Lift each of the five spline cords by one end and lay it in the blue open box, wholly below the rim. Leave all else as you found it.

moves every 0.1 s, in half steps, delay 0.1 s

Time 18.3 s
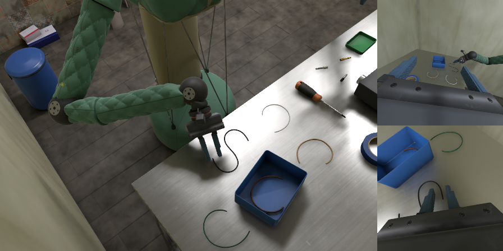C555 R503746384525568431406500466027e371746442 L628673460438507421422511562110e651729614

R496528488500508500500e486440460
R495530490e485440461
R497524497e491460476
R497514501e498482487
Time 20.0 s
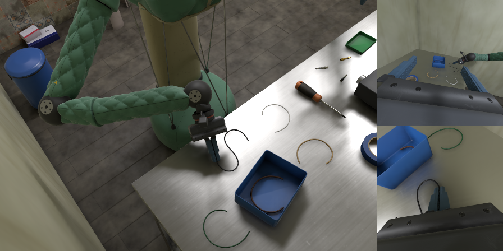C555 R506749384522568430405500469002e370735433 L628673460438507421422511562110e652729614

R541406530500498500500
R541396530500496500500e571486458
R534392524e567478457
R528388518498496499500e562472457
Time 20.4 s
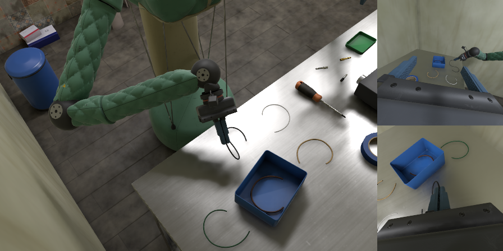C555 R514731390524568430405500468002e381733427 L628673460438507421422511562110e652729614

R522390511
R515384499498496499500
R516384489501496498500
R521392475499494497500
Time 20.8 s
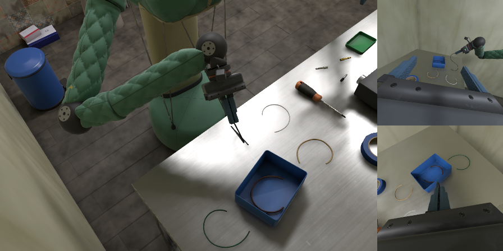C555 R519708392526567430406500465002e393726418 L628673460438507421422511562110e652729614

R529402463498492499500e548450463
R539418452498492499500e533420458
R549430440498490499500e516398457
R558448433497488497500e523422468
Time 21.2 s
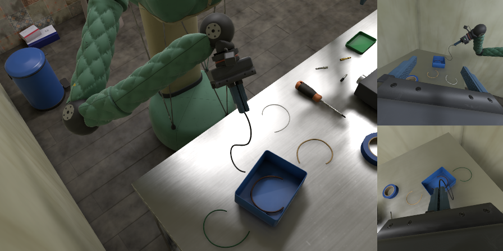C555 R526688385529567432408500461002e402714410 L628673460438507421422511562110e652729614

R563464430497488497500e540462480
R559482435497490497500
R552488444497490497500
R537496459
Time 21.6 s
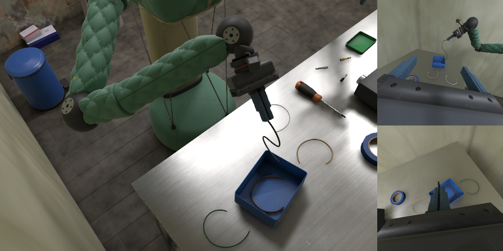C555 R538680371535565433411500454002e408702405 L628673460438507421422511562110e652728614

R524496472498496499500
R511496487
hold
hold
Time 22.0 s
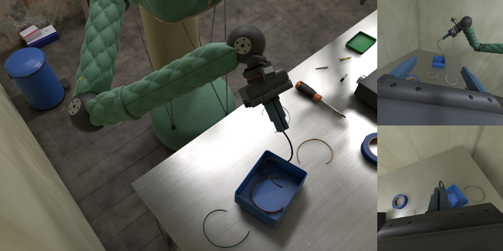C555 R545679364537565433413500451002e412702404 L628673460438507421422511562110e652728614

hold
hold
hold
R497498501
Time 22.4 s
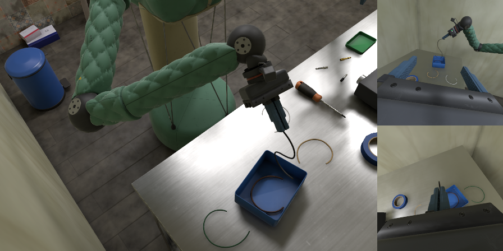C555 R545679364537565433413500451002e412702404 L628673460439507421422511562110e652728614

hold
hold
hold
hold
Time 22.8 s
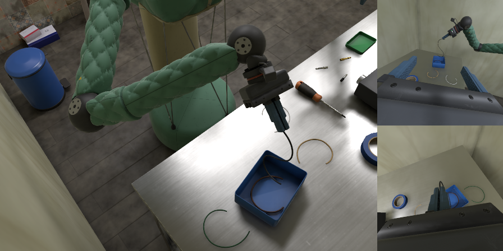C555 R545680364537565433413500451002e412702404 L628673460438507421422511562110e652728614

hold
hold
hold
hold
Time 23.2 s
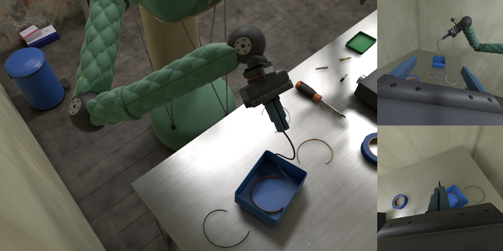C555 R545680364537565433413500451002e412702404 L628673460438507421422511562110e651728614

hold
hold
hold
hold
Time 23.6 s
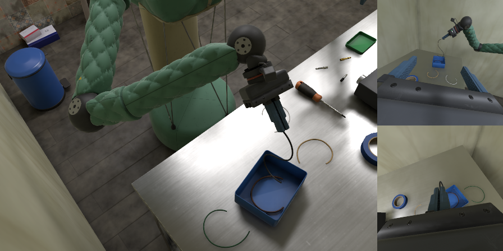C555 R545680364537565433413500451002e412702404 L628673460438507421422511562110e651728614

hold
hold
R504526508
R511556512
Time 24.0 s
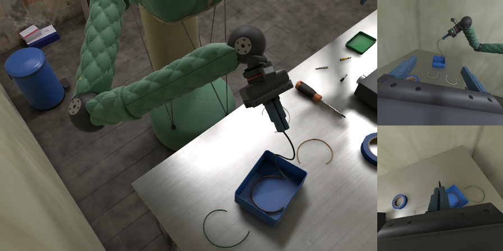C555 R545680364537565433413500451002e412702404 L628673460438507421422511562110e651728614

R514584515
R513590513
R503594503504498501500
R489590488506498502500
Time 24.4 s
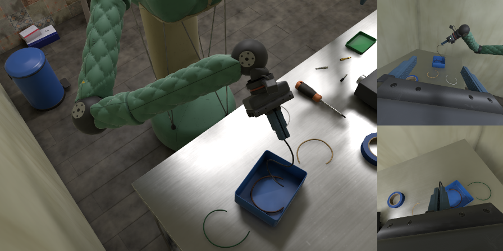C555 R548695367537565433413500451002e412710407 L628673460438507421422511562110e652728614

R475580475508500503500
R468576469507500504500
R467572466509500505500
R465572465509500505500
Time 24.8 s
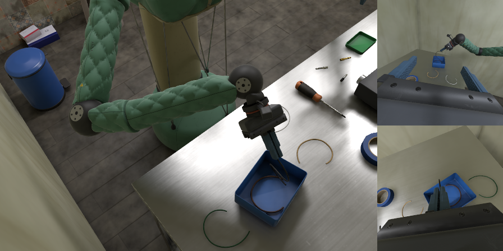C555 R544713362536568437413500450002e406716410 L628673460438507421422511562110e652728614

R467572466509500505500
R469570467507500504500
R473564472508500503500
R474560477506500502500e491512508
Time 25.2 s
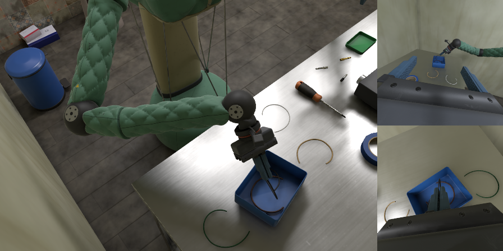C555 R538730354533574442413500450002e399721414 L628673460439507421422511562110e652728614

R477556480506500502500e494510506
R480554483503500503500
R484550486503500503500
R487542487504500501512
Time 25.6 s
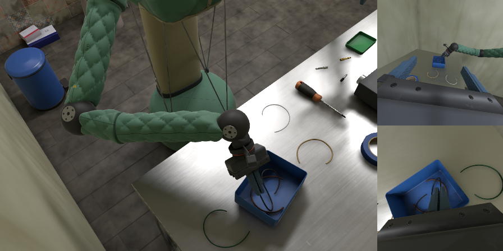C555 R534742350532577444413500450002e396723415 L628673460438507421422511562110e651728614

R490524492
R494508498
hold
hold
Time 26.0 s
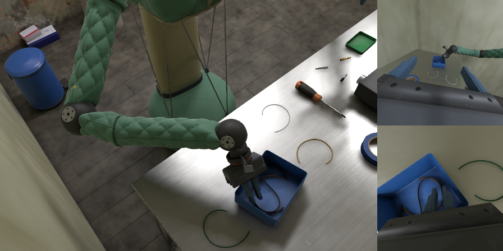C555 R532747349531578445413500450014e396724416 L628673460438507421422511562110e651728614

hold
R499468504500498500500
R501438509498496499500
R508418526498488499500
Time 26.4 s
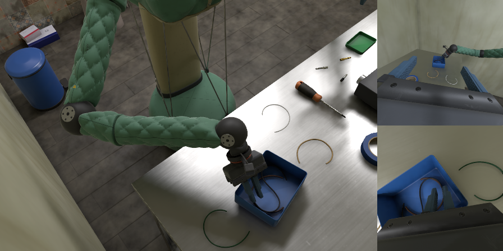C555 R533743349532578446414500450014e396723416 L628673460438507421422511562110e651728614

R517418545498480499503
R524436561497470497500
R529468573497466497505
R533488580497462495500
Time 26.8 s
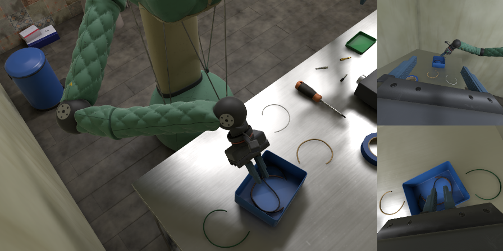C555 R537730359541576450423500436019e395718413 L628673460438507421422511562110e651728614

R534496583497460495500
R533500580497462495500e497504503
R533500580497462495505
R533498580497462495500
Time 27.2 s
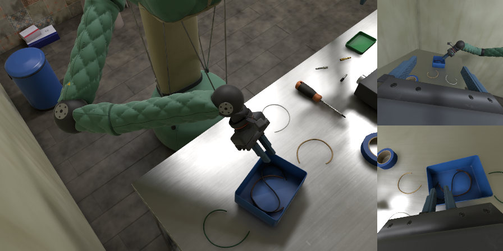C555 R544729376556574461443500418024e392719414 L628673460438507421422511562110e651728614

R533502580497462495500
R533502580498462493500
R530508581498460493503
R529520579500462494500
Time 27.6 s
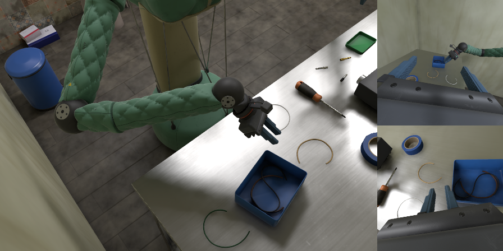C555 R552730392567571477467500406027e392720415 L628673460438507421422511562110e651728614

R528534575500464494500
R526550568499468496500
R520554553499474496500e512522508
R514554540501480496500
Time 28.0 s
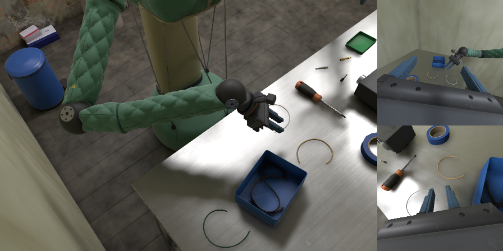C555 R558740408573568495493500400027e394725417 L628673460438507421422511562110e651728614

R506542527501488498500
R501526517
R500506506500498500500
hold
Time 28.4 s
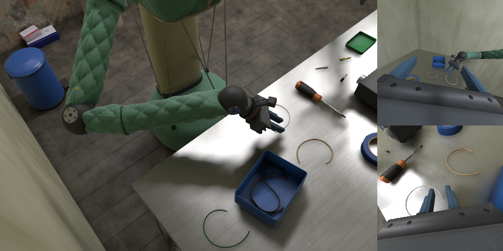C555 R560746412574567499498500400027e394728419 L628673460438507421422511562110e651728614

R497496501
R497500501
R498514499500502500500
R501528498500504500500
R501532498501504498500
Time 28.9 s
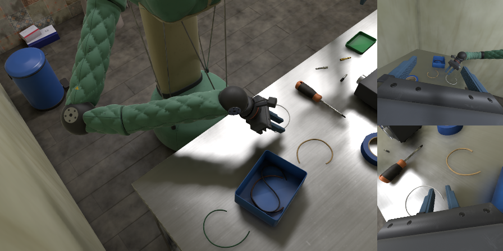C555 R560748412574568499498500400027e394728419 L628673460438507421422511562110e651728614

R500524500
R498512499
R497502501
hold
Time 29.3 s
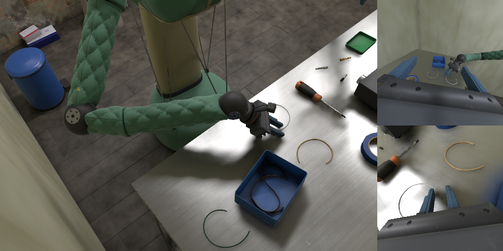C555 R560753411574567498497500400027e394731421 L628673460438507421422511562110e651728614

R497500501500500500473
hold
hold
hold
hold
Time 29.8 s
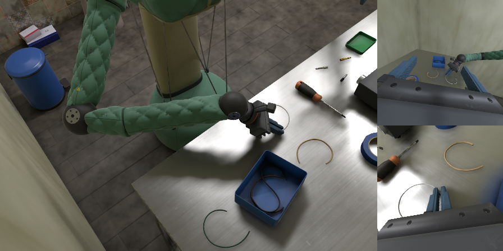C555 R560753411574567497497500400001e394731421 L628673460438507421422511562110e651728614

hold
hold
hold
hold
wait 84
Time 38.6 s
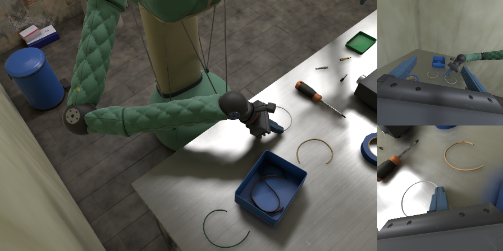C555 R560753411574567497496500400000e394731421 L628673460438507421422511562110e651728614

hold
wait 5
R499490508500502500500
R500478519
R503462530500504500500
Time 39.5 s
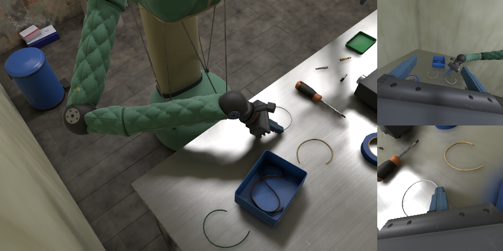C555 R560752412574567497496500400000e394731421 L628673460438507421422511562110e651728614

R504446539500506500500
R503428547500508500500
R505412550500508500500e531486483
R503402541500510500500e535478478
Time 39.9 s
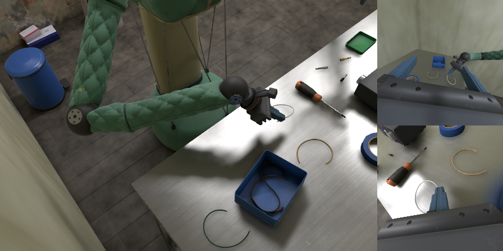C555 R561743419574567494492500400000e397731420 L628673460438507421422511562110e651728614

R499400527500512500500e535474476
R496398507501512498500e529470476
R494398487499514497500
R489404463499516497500
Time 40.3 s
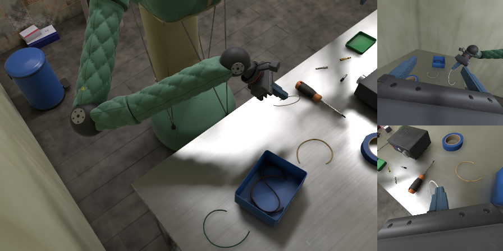C555 R561720424574567487483500401000e404723414 L628673460438507421422511562110e652728614

R487414445500516500500
R482426427500518500500
R478438413500520500500
R476454406499520497500
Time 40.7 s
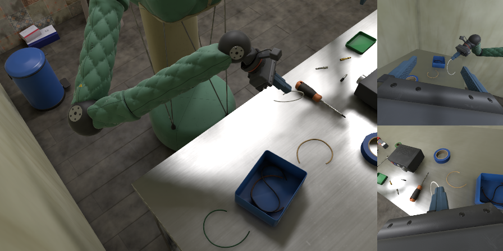C555 R559704412572566478471500404000e404715410 L628673460438507421422511562110e652728614

R476466400499520497500
R475474397499520497500e491480495
R474478393498522499500e492480493
R474482394498522499500
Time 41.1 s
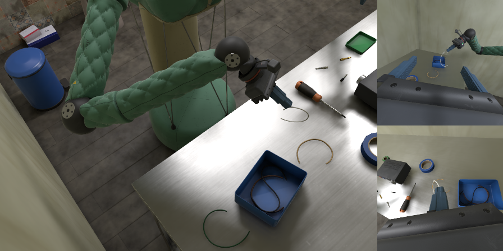C555 R555697393569565469459500409000e402712409 L628673460439507421422511562110e652728614

R476484400499520497500
R478484413499518497500
R481488431500514500500
R485490449500510500500
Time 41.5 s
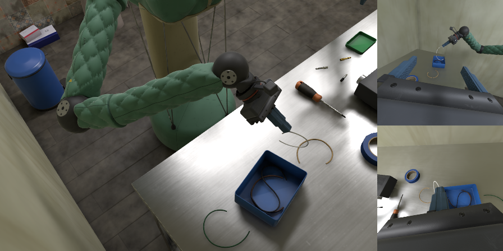C555 R550694371564565459445500416000e400708408 L628673460438507421422511562110e652728614

R488492467498508499500
R493494483
R496496494
hold
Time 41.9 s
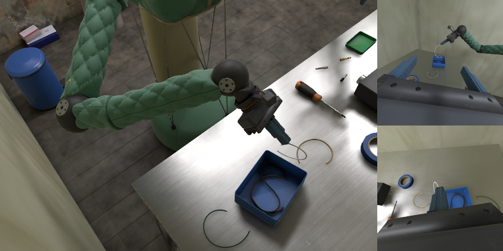C555 R549693364562565456442500419000e400708408 L628673460438507421422511562110e652728614

hold
hold
hold
hold
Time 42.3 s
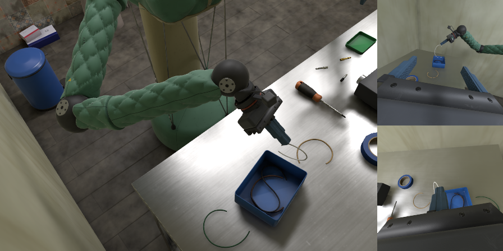C555 R549694364562564455442500419000e400708408 L628673460438507421422511562110e652728614

hold
R496524499
R497552495
R496576492
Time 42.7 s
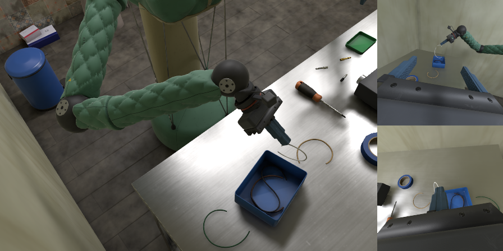C555 R549695364562564455442500419000e400708408 L628673460438507421422511562110e652728614

R493582489502500501500
R484586484
R474578477503500503500
R463570471504500506500e480510510
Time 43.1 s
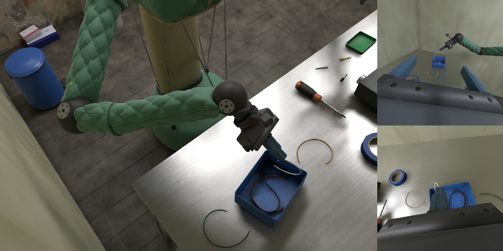C555 R548712362562565456442500419000e396715412 L628673460438507421422511562110e652728614

R460562468506500508500
R459560470506500508500
R463558473504500508500
R468558477504500506500
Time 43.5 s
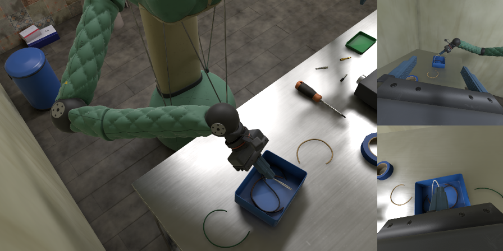C555 R540728354558570459442500419000e389717415 L628673460439507421422511562110e652729614

R475554481503500505500
R480552485503500503500
R482550490501500503500
R484546491501500503500
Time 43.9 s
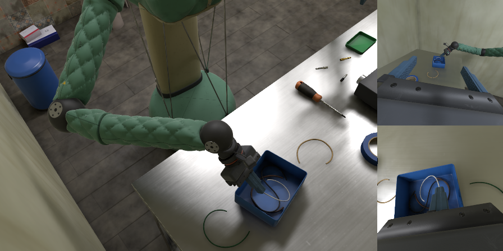C555 R535740351556573461442500419000e387720417 L628673460438507421422511562110e652729614

R486538491501500503514
R491522495
R496506501
hold
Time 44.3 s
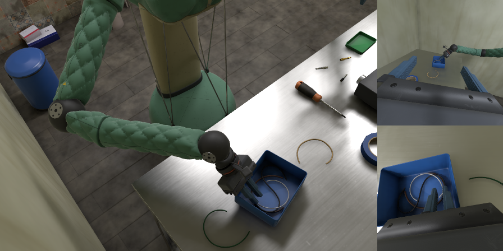C555 R533747349555574461442500418014e387721418 L628673460438507421422511562110e652729614

hold
hold
R501468503500502500500
R504436506500504500500
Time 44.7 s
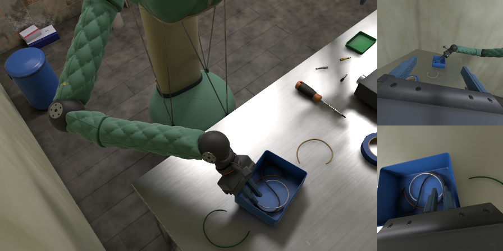C555 R533747349554574461442500419014e386721418 L628673460438507421422511562110e652729614

R512406514499508497500
R522404524499512497504e534478480
R543426542497522497500e557496481
R563452557495532496504e581516485
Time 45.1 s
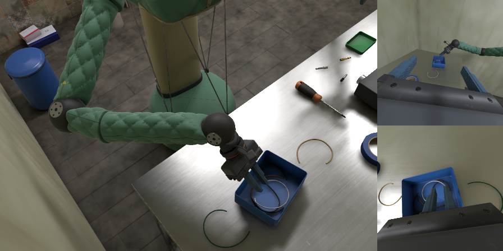C555 R537729352553573457436500423018e389717415 L628673460438507421422511562110e652728614

R574482569496538494500e598536490
R572494568494540494504
R572508570493540496500
R570516567493540496500
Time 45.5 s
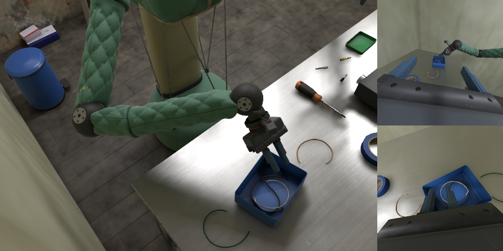C555 R552726366541570441418500443026e406722413 L628673460438507422422511562110e652729614

R564532561494536498500e608538510
R556548554494530498500e587508499
R541560543494524498500e559478488
R528562530496518499500e544478489
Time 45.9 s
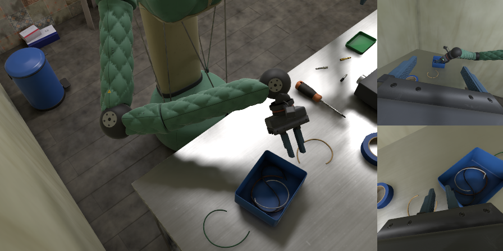C555 R565734378527566430407500464026e426728413 L628673460438507422422511562110e652728614

R520560521498512499500e536484493 L496496501
R515550518500508500500e528482490
R506526508e520484492
R501508504501502498500e511494497
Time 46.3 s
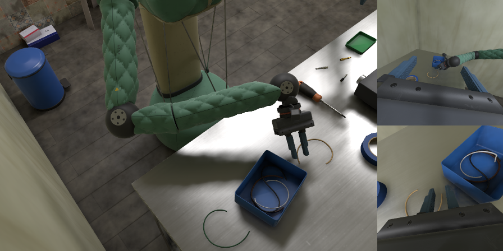C555 R570746382521565427404500472026e432723411 L628673460439507421422511562110e652728614

Re508502503
R497496501500500500500
R497498501
R499514502500502500500e513500500
